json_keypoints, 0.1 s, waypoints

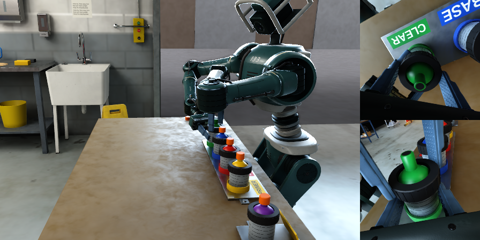R 263 54 47, -37 87 -33, 92 39 0, 56. L 261 60 88, 0 0 -100, 60 80 0, 68. Base. Camera 507 1292 490, -8 -95 -29, -100 8 1
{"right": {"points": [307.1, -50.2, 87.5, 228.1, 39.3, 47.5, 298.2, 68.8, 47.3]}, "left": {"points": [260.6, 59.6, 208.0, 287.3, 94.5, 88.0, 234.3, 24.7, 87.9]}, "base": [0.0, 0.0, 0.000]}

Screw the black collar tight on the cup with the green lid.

{"right": {"points": [307.0, -50.1, 87.4, 232.4, 41.1, 47.1, 293.8, 67.1, 47.6]}, "left": {"points": [260.6, 59.8, 208.4, 293.9, 80.6, 88.4, 227.8, 38.9, 88.3]}, "base": [0.6, -0.2, 0.000]}
